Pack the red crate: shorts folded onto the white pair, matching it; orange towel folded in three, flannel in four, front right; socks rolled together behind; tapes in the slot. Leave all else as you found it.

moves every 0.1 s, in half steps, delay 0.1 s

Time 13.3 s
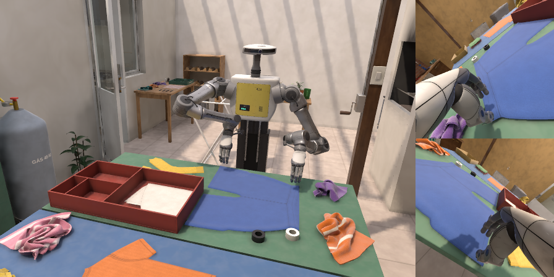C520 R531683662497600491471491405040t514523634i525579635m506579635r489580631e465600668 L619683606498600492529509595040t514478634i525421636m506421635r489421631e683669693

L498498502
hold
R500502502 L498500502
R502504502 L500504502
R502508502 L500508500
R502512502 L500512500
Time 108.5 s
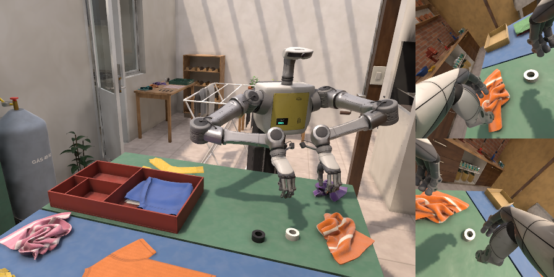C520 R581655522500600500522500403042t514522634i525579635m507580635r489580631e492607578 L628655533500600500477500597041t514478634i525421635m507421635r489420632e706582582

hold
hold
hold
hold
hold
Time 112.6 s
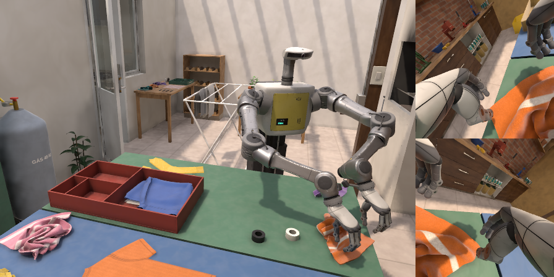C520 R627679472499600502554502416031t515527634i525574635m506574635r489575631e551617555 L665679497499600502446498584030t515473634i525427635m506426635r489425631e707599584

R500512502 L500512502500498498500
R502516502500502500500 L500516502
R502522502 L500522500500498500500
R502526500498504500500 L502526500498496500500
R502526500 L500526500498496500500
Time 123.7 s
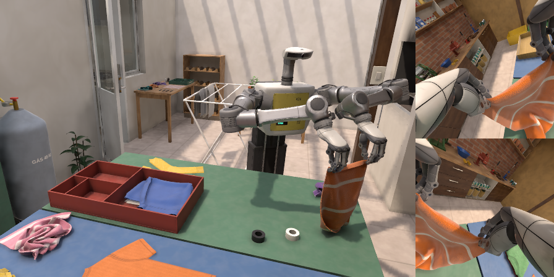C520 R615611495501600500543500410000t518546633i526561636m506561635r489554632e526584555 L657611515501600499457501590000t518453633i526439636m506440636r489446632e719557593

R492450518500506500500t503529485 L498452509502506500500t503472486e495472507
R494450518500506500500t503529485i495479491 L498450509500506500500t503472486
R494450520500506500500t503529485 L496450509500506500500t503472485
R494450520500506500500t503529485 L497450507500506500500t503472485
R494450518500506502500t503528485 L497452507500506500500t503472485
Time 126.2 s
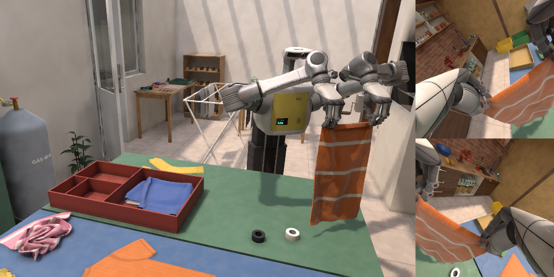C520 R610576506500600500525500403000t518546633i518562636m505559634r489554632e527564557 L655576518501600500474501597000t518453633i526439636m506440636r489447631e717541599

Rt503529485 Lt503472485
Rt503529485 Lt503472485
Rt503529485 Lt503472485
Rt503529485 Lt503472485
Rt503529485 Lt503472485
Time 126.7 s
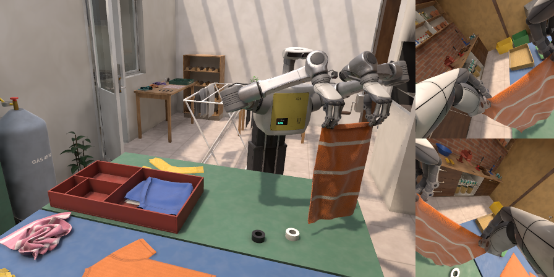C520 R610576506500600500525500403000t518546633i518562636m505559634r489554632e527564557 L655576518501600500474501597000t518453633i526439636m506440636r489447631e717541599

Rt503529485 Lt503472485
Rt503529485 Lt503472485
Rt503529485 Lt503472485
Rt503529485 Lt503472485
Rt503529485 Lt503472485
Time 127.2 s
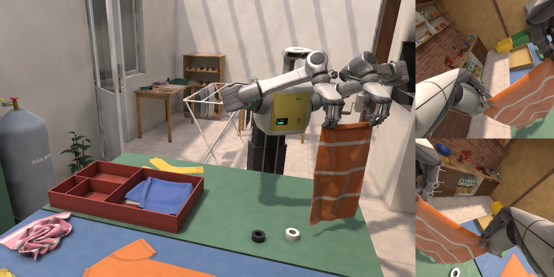C520 R610576506500600500525500403000t518546633i518562636m505559634r489554632e527564557 L655576518501600500474501597000t518453633i526439636m506440636r489447631e717541599

Rt503529485 Lt503472485
Rt503529485 Lt503472485
Rt503529485 Lt503472485
Rt503529485 Lt503472485
Rt503529485 Lt503472485
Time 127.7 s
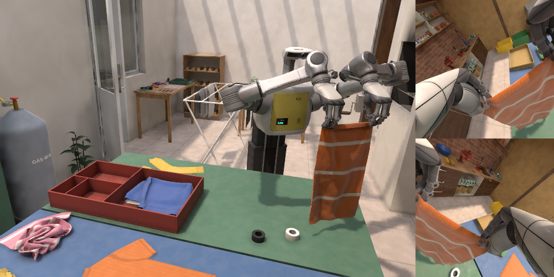C520 R610576506500600500525500403000t518546633i518562636m505559634r489554632e527564557 L655576518501600500474501597000t518453633i526439636m506440636r489447631e717541599

Rt503529485 Lt503472485
Rt503529485 Lt503472485
Rt503529485 Lt503472486
Rt503529485 Lt503472486
Rt503529485 Lt503472485
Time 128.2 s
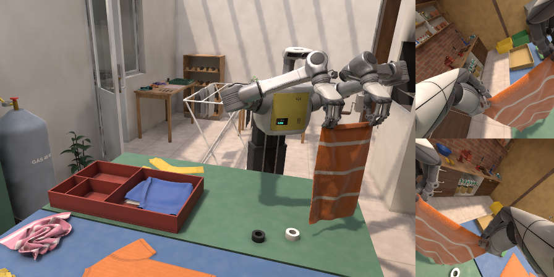C520 R610576506500600500525500403000t518546633i518562636m505559634r489554632e527564557 L655576518501600500474501597000t518452633i526439636m506440636r489447631e717541599

Rt503529485 Lt503472485
Rt503529485 Lt503472485
Rt503529485 Lt503472485
Rt503529485 Lt503472485
Rt503529485 Lt503472485 B494500494
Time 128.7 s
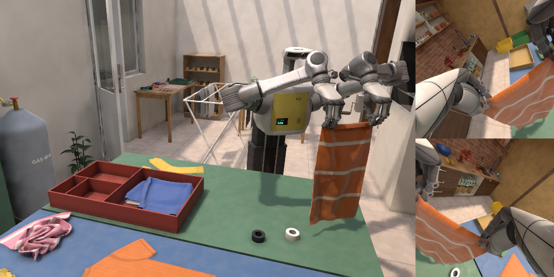C520 R610576506500600500525500403000t518546633i518562636m505559634r489554632e527564557 L655576518501600500474501597000t518452633i526439636m506440636r489447631e717541599

Rt503529485 Lt503472485 B483500484
Rt503529485 Lt503472485 B472501472
Rt503529485 Lt503472485 B461502462
Rt503529485 Lt503472485 B451502452
Rt503529485 Lt503472486 B444503445
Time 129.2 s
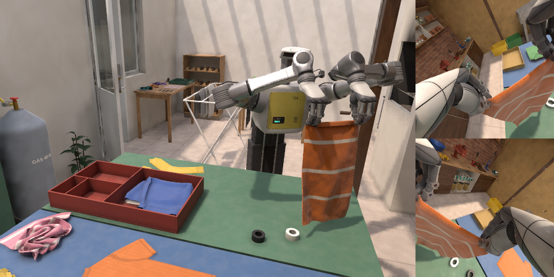C520 R591576520500600500516500401000t518546633i518562636m505559634r489554632e510564584 L637576528500600500483500599000t518452633i526439636m506440636r489447631e705540604

Rt503529485 Lt503472486m500511495 B439504439
Rt503529485 Lt503472486 B435504436
Rt503529485 Lt503472485 B434504434
Rt503529485 Lt503472485i495521491 B436504436
Rt503529485 Lt503472485 B439503439
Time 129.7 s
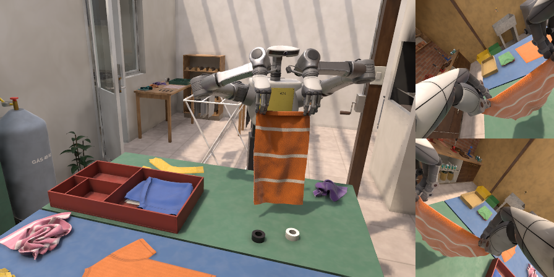C520 R551576562501600500493500400000t518546633i518562636m505559634r489554632e487564643 L597576559501600499506501600000t518452633i527439636m507440636r489447631e681540618

Rt503529485 Lt503472485 B444503445
Rt503529485 Lt503472486m499512495 B451502452
Rt503529485 Lt503472486 B461502461
Rt503529485 Lt503472485 B472501472
Rt503529485 Lt503471485r500501500 B484500483
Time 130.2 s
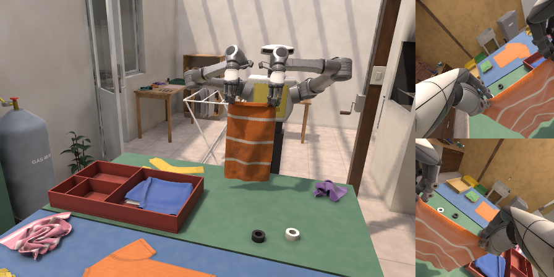C520 R527575601501600500475500403000t518546633i518562636m505559634r489554632e480565687 L572576590500600499524501597000t518452633i529440636m506441636r489447631e666541630

Rt503529485 Lt503471485
Rt503529485 Lt503471485
Rt503529485 Lt503471485
Rt503529485 Lt503471485
Rt503529485 Lt503471485
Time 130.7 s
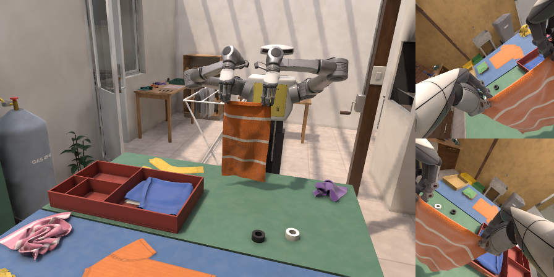C520 R525577603501600500473500404000t518546633i518562636m505559634r489554632e479564690 L569577591500600500526500597000t518452633i529440636m506441636r489448631e665541631

Rt503529485 Lt503471485
Rt503529485 Lt503471485
Rt503529485 Lt503471485
Rt503529485 Lt503471485
Rt503529485 Lt503471485
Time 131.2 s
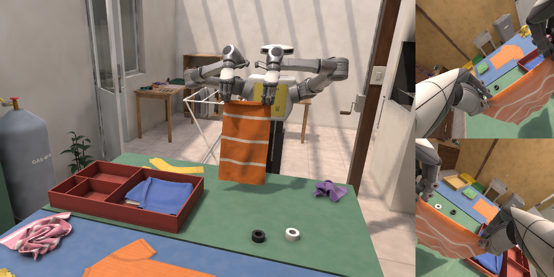C520 R525576604500600500473500404000t518546633i518562636m505559634r489554632e479564690 L570576592500600499526501597000t518452633i529440636m506441636r489448631e665541631

Rt503529485 Lt503471485
R503496505t503529485 L503496505t503471485
R504498509t503529485 L506498509t503471485
R507498515t503529485 L509498512t503471485
R510498520502502500500t503529485 L512498518502502500500t503471485
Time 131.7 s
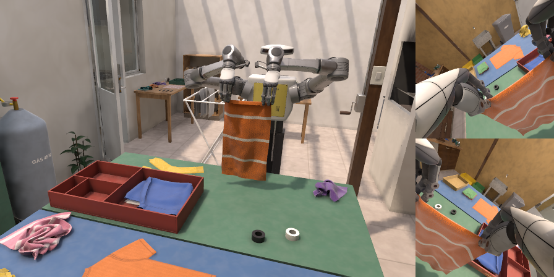C520 R525576605500600500473500404000t518546633i518562636m505559634r489554632e478564691 L570576593500600499526501597000t518452633i529440636m506441636r489448631e666540631

R516500527t503529485 L515500523t503471485
R520500535502502500500t503529485 L519502531502502500500t503471485
R521502539t503529485 L520502535504502499500t503471485
R519502539504502499500t503529485 L520502535504502499500t503471485
R518504537t503529485 L520502535504502499500t503471485
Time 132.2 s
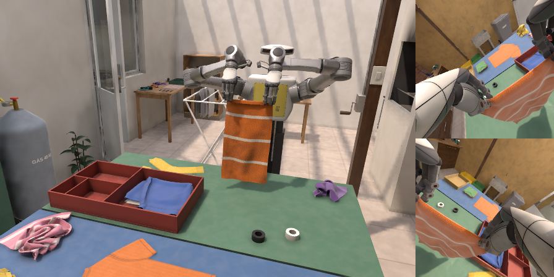C520 R530577613501600501472501404000t518546633i518562636m505559634r489554631e477564692 L574577600501600501528499596000t518452633i529440636m506441636r489448631e671540632

R518506537506500499500t503529485e495482513 L520504535506502499500t503471485
R518506537506500499500t503529485e494474518 L518506535t503471485
R516504537506502499500t503529485e495482513 L516506535506500499500t503471485
R516508537506502499500t503529485e496492509 L515506534506502499500t503471485
R514508536506500499500t503529485 L515506532505502497500t503471485
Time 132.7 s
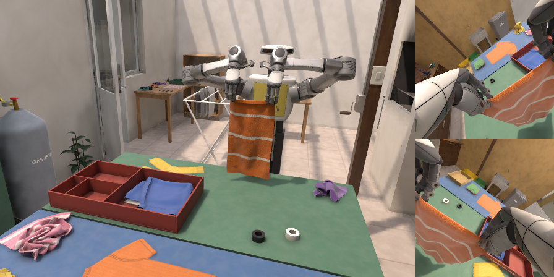C520 R534579623502600505471506405000t518546633i518562636m505559634r489554632e475560697 L578579609501600505529495596000t518452633i529441636m506441636r489448631e675539633

R511508534506500499500t503529485 L513510534505500497500t503471485
R512510536506500499500t503529485e493490514 L512510536508500498500t503471485
R512514538508500498500t503529485e492478520 L512514538508500498500t503471485
R513516540510500498500t503529485e494482518 L515516540507500496500t503471485
R513520542510500498500t503529485e494496511 L515520540509500496500t503471485
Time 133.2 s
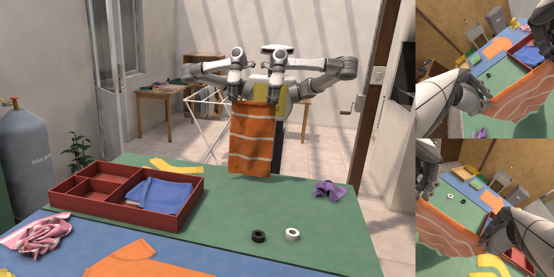C520 R537583632503599511471512405000t518546633i518562636m505559634r489554632e473556701 L581582619503599511529489595000t518453633i529441636m506441636r489448631e677539633

R512524538509500496500t503529485e495508505 L512522538512500497500t503471485
R511526534509500496500t503529485 L511526534510500498500t503471485
R510526528510500498500t503529485 L510526527508500498500t503471485
R507526521508500498500t503529485 L509528523505500497500t503471485
R504526511t503529485 L506526511503500497500t503471485
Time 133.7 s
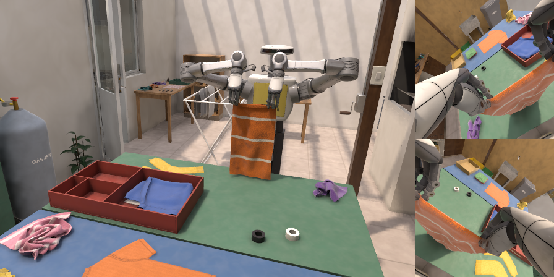C520 R540589641506598519471520406000t518546633i518562636m505559634r489554631e471558703 L584589628505598519528481594000t518453633i529441636m506441636r489448631e679541633

R500528502t503529485 L502528502t503471485e499512494
R498530490t503529485 L498528490t503471485
R494530483498500500500t503529485 L496530482498500502500t503471485
R493530477496500501500t503529485 L493532475497500503500t503471485
R494532473496500501500t503529485 L494532473t503471485
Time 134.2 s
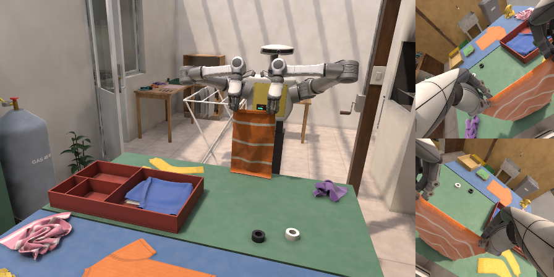C520 R539598639506598519471520406000t518546633i518562636m505559634r489554631e470564702 L584598626506598519528480594000t518453633i529441636m506441636r489448631e678545631

R492532471496500501500t503529485 L494530473496500501500t503471485
R492528473496500501500t503529485 L492530473t503471485
R493528475497500503500t503529485 L492528473496500501500t503471485
R493526475497500503500t503529485 L495528475496500501500t503471485
R493526475t503529485 L495526475t503471485
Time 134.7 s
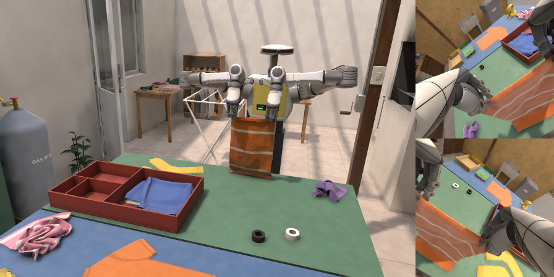C520 R537606631505598517471517406000t518546633i518562636m505559634r489554631e471570699 L581606617505598516528483594000t518453633i529441636m506441636r489448631e676551628

R493526475496500501500t503529485 L495526475497500503500t503471485
R493524475t503529485 L492526473t503471485
R493522477496502501500t503529485 L493522475496500501500t503471485
R497514486t503529485 L497514484t503471485
R499504496498500500500t503529485 Lt503471485
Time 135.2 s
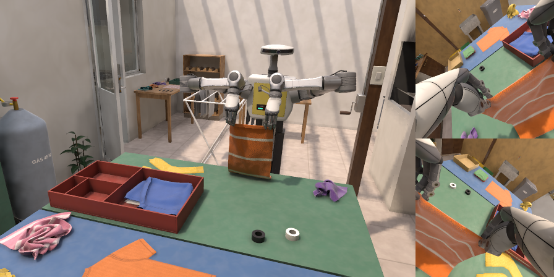C520 R535613624504599515471515406000t518546633i518562636m505559634r489554631e471574697 L579613610505599514529485595000t518453633i529441636m506441636r489448631e675556626

Rt503529485 Lt503471485
Rt503529485 Lt503471485
Rt503529485 Lt503471485
Rt503529485 Lt503471485
Rt503529485 Lt503471485
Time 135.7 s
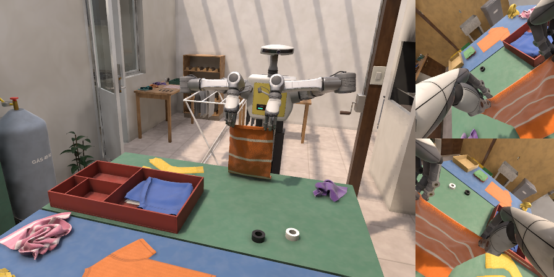C520 R535613624504599514471515405000t518546633i518562636m505559634r489554631e471575697 L579613610504599514529485595000t518453633i529441636m506441636r489448631e675557626

R500498502t503529485 Lt503471485
Rt503529485 L500498502t503471485
Rt503529485 Lt503471485
R500498502t503529485 L502498502t503471485
Rt503529485 Lt503471485
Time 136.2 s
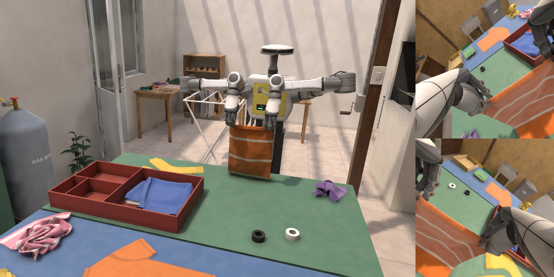C520 R534613624504599514471515405000t518546633i518562636m505559634r489554631e471575697 L579613610504599514529485595000t518453633i529441636m506441636r489448631e675557626

R500500500t503529485 L502502500t503471485
R497510488498500500500t503529485 L497510488498500500500t503471485
R493520477t503529485 L495520477t503471485
R492526473498500500500t503529485 L492524471498500500500t503471485e491516494
R492524471496500501500t503529485 L492524471497500503500t503471485
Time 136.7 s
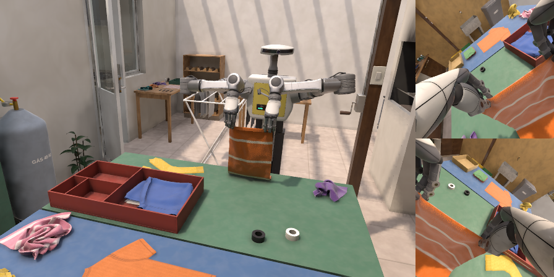C520 R533616620504599514471514405000t518546633i518562636m505559634r489554631e472577696 L578616606504599513529486595000t518453633i529441636m506441636r489448631e673559625

R492522473t503529485 L494522473t503471485
R492522473496500501500t503529485 L494524473496500501500t503471485
R492522473496500501500t503529485 L494524473496500501500t503471485
R492522471t503529485 L492524471t503471485
R492524471496500501500t503529485 L494522471496500501500t503471485
